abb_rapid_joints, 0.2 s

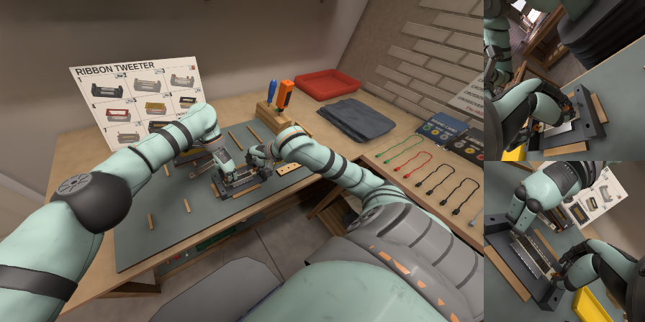R joints 10 58 -3 140 75 -102 69, 391 -285 74, 0 0 -100, 99 13 0, 26, tips 13 19 105, 18 60 106, 4 55 104. L joints 94 -8 -70 35 152 -113 -65, 397 -177 65, 0 0 -100, 95 31 0, 7, tips 13 -30 103, 18 -49 105, 4 -49 105. Torso joints 235. Base. Camera 133 -45 516, 52 -37 -77, -51 -86 7
T_ROB_R: MoveAbsJ [9.8,58.1,-2.8,139.6,75.5,-101.8,69.1], vmax, fine, tool0;
T_ROB_R: g_MoveTo 25.6;
T_ROB_R: Set_thumb [12.8,19.5,104.7];
T_ROB_R: Set_index [17.5,60.3,105.9];
T_ROB_R: Set_middle [3.7,55.1,104.1];
T_ROB_L: MoveAbsJ [94.4,-8.4,-70.3,34.7,152.3,-112.6,-65.4], vmax, fine, tool0;
T_ROB_L: g_MoveTo 6.6;
T_ROB_L: Set_thumb [13.2,-29.8,103.5];
T_ROB_L: Set_index [17.9,-48.9,105.0];
T_ROB_L: Set_middle [3.6,-49.1,105.4];
Set_torso [235.5];
Set_base [0.0,0.0,0.0];

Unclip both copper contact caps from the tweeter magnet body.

T_ROB_R: g_MoveTo 52.0;
T_ROB_R: Set_thumb [12.8,-6.5,104.3];
T_ROB_R: Set_index [13.9,85.9,105.0];
T_ROB_R: Set_middle [4.7,37.3,73.4];
T_ROB_L: g_MoveTo 0.2;
T_ROB_L: Set_thumb [13.5,-45.0,97.5];
T_ROB_L: Set_index [17.0,-38.1,100.9];
T_ROB_L: Set_middle [4.1,-41.8,102.2];
Set_base [0.1,0.2,0.0];
